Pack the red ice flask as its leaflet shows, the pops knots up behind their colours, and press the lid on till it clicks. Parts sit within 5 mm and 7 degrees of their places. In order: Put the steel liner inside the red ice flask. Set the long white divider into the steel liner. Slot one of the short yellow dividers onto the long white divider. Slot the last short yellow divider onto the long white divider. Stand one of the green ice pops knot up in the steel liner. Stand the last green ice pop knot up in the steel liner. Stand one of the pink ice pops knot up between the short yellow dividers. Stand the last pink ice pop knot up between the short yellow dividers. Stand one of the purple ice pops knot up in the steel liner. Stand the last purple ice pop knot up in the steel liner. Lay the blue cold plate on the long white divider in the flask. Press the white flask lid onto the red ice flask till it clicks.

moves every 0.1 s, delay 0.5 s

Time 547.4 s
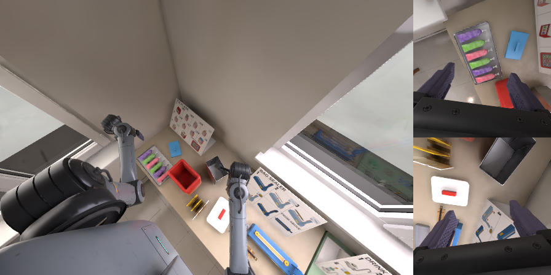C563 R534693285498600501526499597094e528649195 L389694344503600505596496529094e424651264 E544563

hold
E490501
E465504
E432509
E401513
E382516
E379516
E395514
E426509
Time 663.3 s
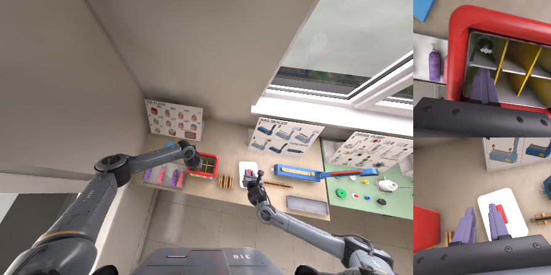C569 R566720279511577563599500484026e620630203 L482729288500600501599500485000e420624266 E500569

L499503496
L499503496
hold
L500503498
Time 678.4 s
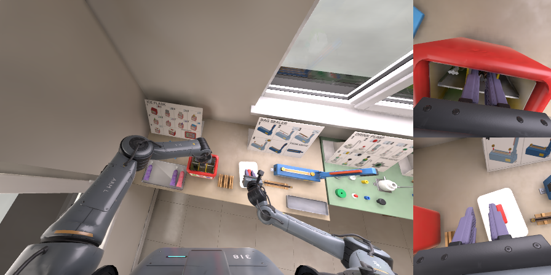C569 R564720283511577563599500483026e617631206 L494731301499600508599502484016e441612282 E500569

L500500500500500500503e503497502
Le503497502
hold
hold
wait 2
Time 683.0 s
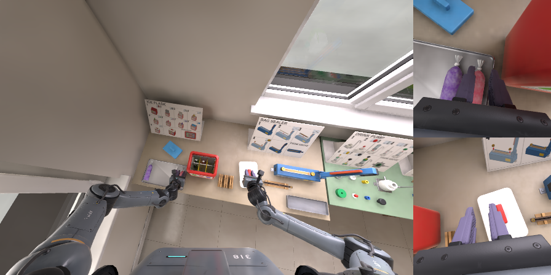C569 R566720279511577563599500484026e620630203 L457758284510579561599500483027e408637242 E500569

L501507507
L500504504
L501502503
hold
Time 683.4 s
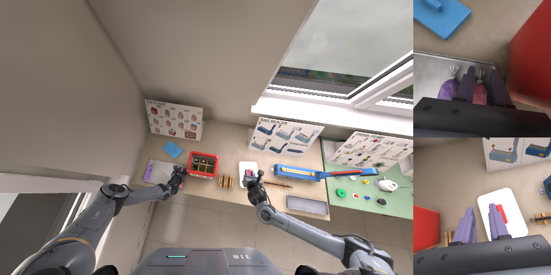C569 R566720279511577563599500484026e620630203 L457763291511579561598500482027e415640242 E500569

hold
hold
hold
hold
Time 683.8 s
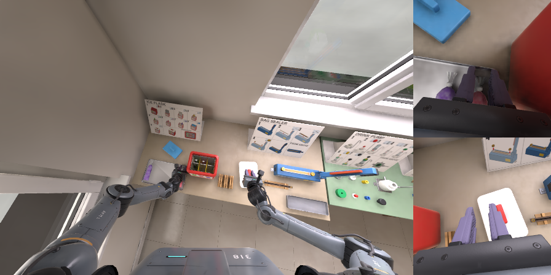C569 R566720279511577563599500484026e620630203 L457766293511579561598500482027e418641242 E500569

L500501501500500500497
L500502502500500500496
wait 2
L499500500500500500497
hold
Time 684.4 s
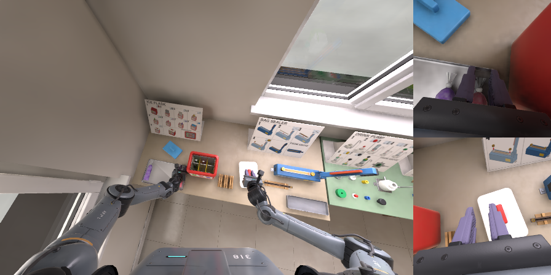C569 R566720279511577563599500484026e620630203 L458766293511579561598500482027e418642242 E500569

L500500500500500500497
hold
L500500500500500500497
hold
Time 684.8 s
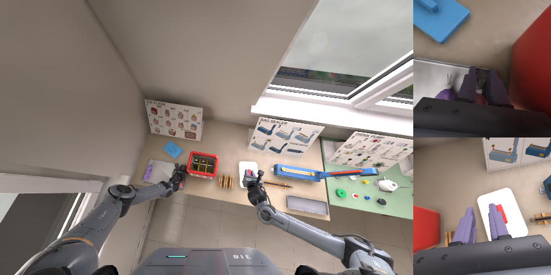C569 R566720279511577563599500484026e620630203 L458766293511579561598500482019e419642241 E500569

hold
L500491499500500500496
L499480496500500500509
L497467492
L497459485499501500500
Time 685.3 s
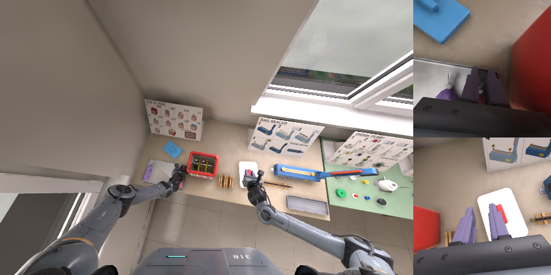C569 R566720279511577563599500484026e620630203 L457766293511579561598500482016e419642241 E500569

L496458477495501501500
L494462470491500501500
L494471466487500502500
L494479465485500503500
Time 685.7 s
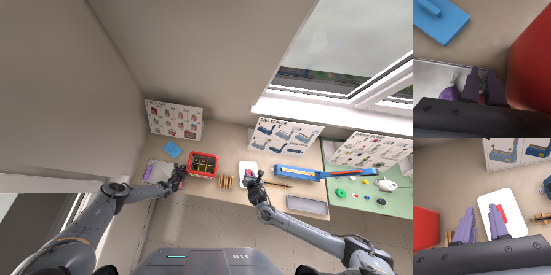C569 R566720279511577563599500484026e620630203 L457758291511579561598500482016e409637244 E500569

L494484466484500503500e480484497
L494489466484500503500e485488497
L494494468484500503500
L495498471483500503500
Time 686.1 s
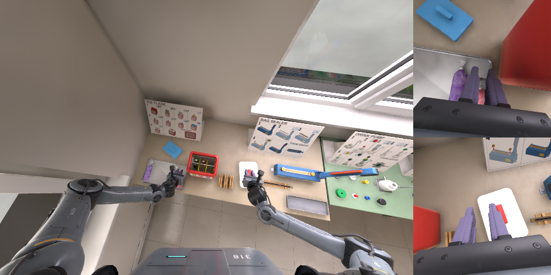C569 R566720279511577563599500484026e620630203 L455741279510586550598500481016e392625245 E500569

L495500475483500503500
L496501479484500503500
L497502487490500503500
hold
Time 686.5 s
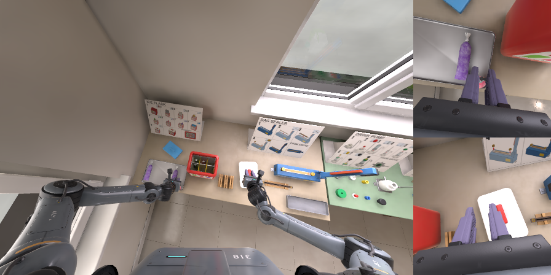C569 R566720279511577563599500484026e620630203 L452736265506595529598500481016e385620244 E500569

L500501499499500500500
hold
hold
L500490500500500500507
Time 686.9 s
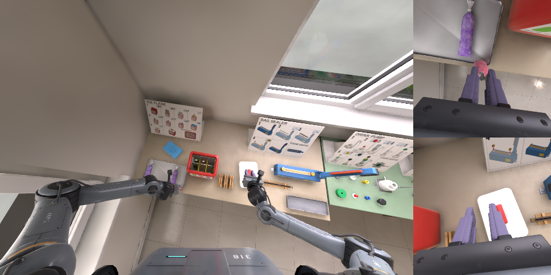C569 R566720279511577563599500484026e620630203 L451736256502600510598500481016e385621244 E500569

L500479500
L501473501
L502471502
L509467506
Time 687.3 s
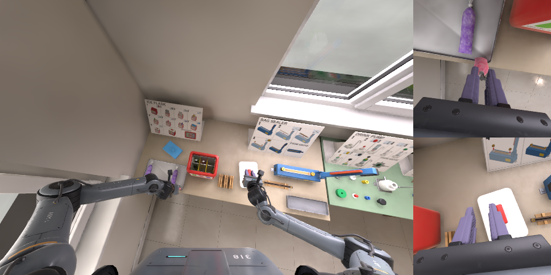C569 R566720279511577563599500484026e620630203 L451736256502600509598500481016e385621244 E500569

L515464511
L520460514500499501500
L521457514
L522455515e521493531
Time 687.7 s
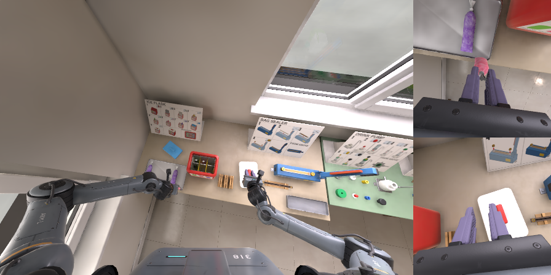C569 R566720279511577563599500484026e620630203 L451725256502600509598500481016e382617244 E500569

L522455515e526482542
L523456516e529470549
L524457516499499501500e533462550
L528462519e538457547
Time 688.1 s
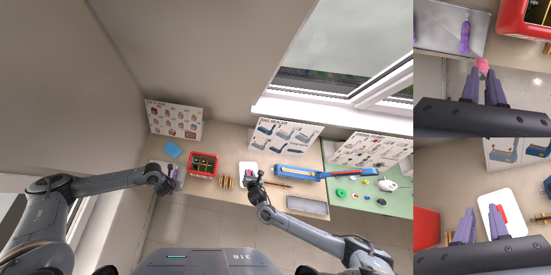C569 R567720279511577563599500484026e620630203 L459707261502600509598500482016e385615251 E500569

L533470522e543456542
L539481526500499501500e548457537
L541490527e550461529
L538496526e546470519
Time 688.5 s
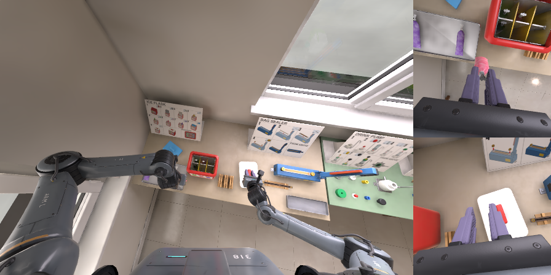C569 R566720279511577563599500484026e620630203 L468688268501600509598500483016e397603270 E500569

L532499522500499500500e537482511
L520503514e521494505
L509506506
L503505502
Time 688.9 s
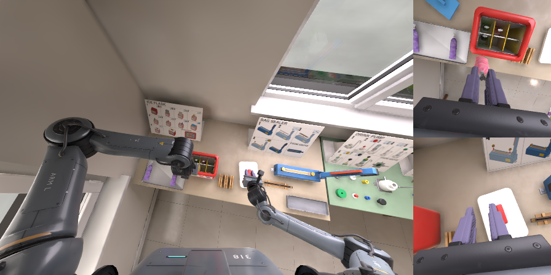C569 R567720279511577563599500483026e620630203 L484679279500600509599502484016e417585286 E500569

L501502501
L500501501
hold
hold
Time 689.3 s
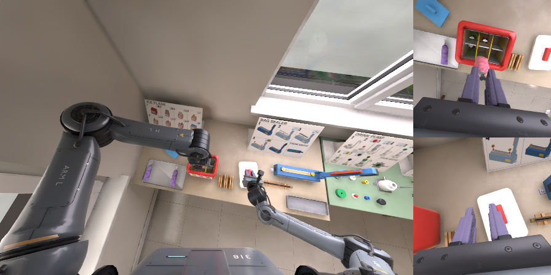C569 R566720279511577563599500484026e620631203 L494680286500600509599502485016e428581289 E500569

hold
L500510498
L500520497
L500524497500500499500
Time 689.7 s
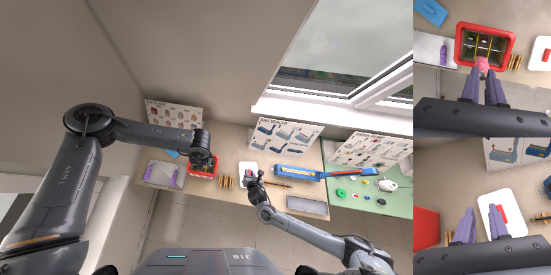C569 R566720279511577563599500484026e620630203 L494681286500600509599502485016e428582289 E500569

L500525499500500499500
L499531500
L500536500
L500540500
L500543500
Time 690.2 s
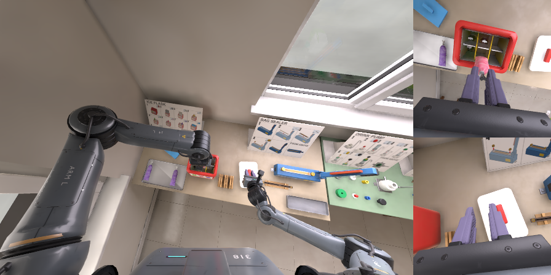C569 R567720279511577563599500484026e620630203 L494686285500600509599502485016e429586288 E500569

L500545500
L500543499e511522491
L500535499
L500526500
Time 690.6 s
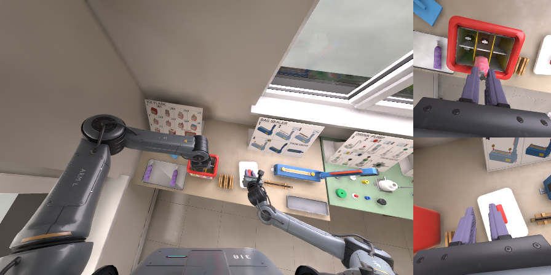C569 R566720279511577563599500484026e620630203 L494701285500600508599501485016e431596286 E500569

L500519500
L500515500
L500512501
L500510500
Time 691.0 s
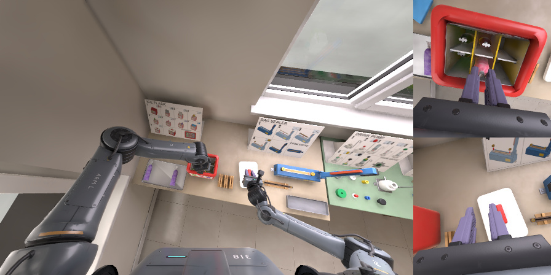C569 R566720279511577563599500484026e620630203 L494720285500600508599501485016e435606282 E500569

L500507500
L500504500
hold
hold
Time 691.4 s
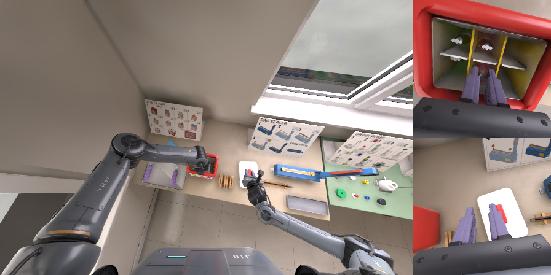C569 R566720279511577563599500484026e620630203 L494729285500600509599501485016e437610279 E500569

hold
L500500500500500500510
L500500500500500500503
hold
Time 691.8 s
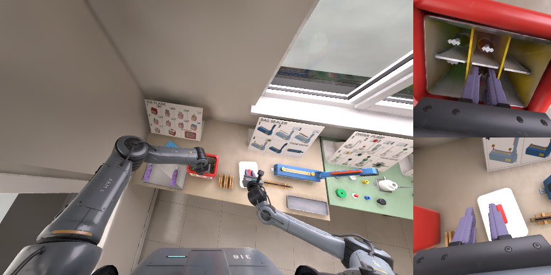C569 R566720279511577563599500484026e620630203 L494731285500600509599501485016e438611279 E500569

hold
hold
hold
hold
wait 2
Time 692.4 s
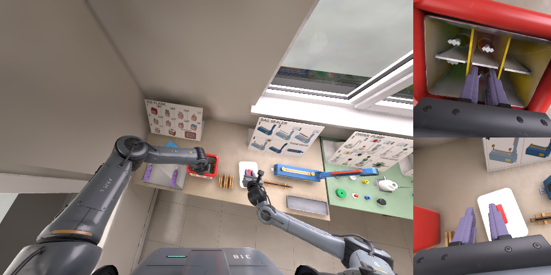C569 R566720279511577563599500484026e620630203 L494731285501600509599501485019e438611279 E500569

L500494500
L500487500
L500481500
L500477500
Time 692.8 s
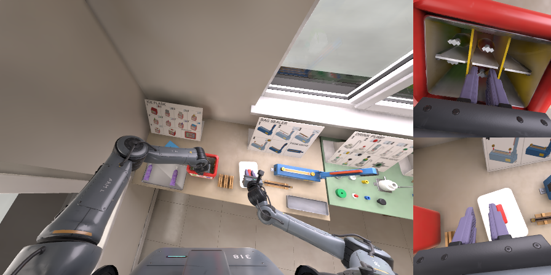C569 R566720279511577563599500484026e620630203 L494731285500600509599501485019e438611279 E500569

L500472500
L499469500
L494477496501499500500
L486488490503497501500e487492502
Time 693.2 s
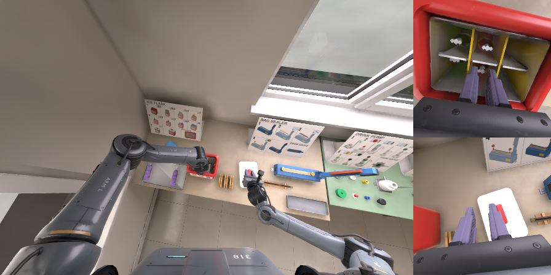C569 R566720279511577563599500484026e620630203 L494726285501600509599501485019e436609280 E500569

L475493481505495501500e481496499
L466493475507493501500e473499496
L459495471508492501500e470502493
L458497470509492501500
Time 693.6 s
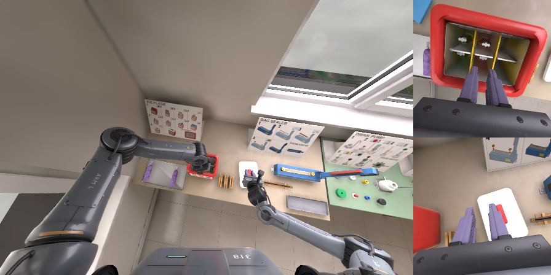C569 R567720279511577563599500484026e620630203 L493714285501600510599501485019e431602283 E500569

L459500469509491501500e468513484
L458501469509491501500e465518477
L457501469510492502500
L457501469510492502500
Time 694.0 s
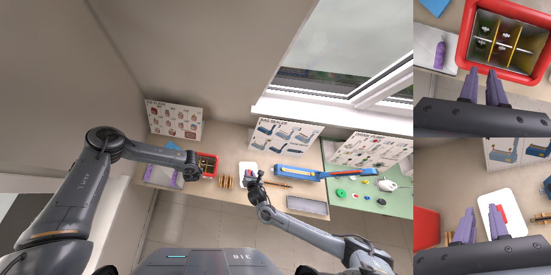C569 R566720279511577563599500484026e620630203 L479711274498598519600503495019e420601281 E500569

L458501470509491501500
L458500470509491501500
L460500472509492502500e503504500
L463501474508493502500e509515495
